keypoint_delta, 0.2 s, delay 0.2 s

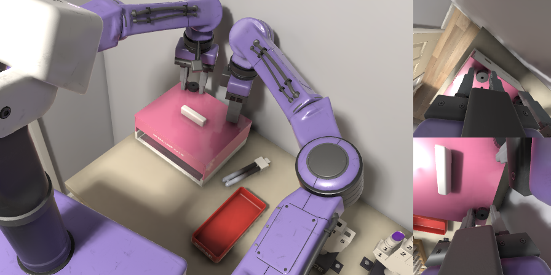R 138 643 648, -1 100 0, 26 0 97, 37. L 36 643 729, 0 100 0, 98 0 -19, 37. Base. Camera 749, 8 75 65, 99 -11 0

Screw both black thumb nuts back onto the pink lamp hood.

R499500500517501498487500502 L500501500501499515499499485 B500500500
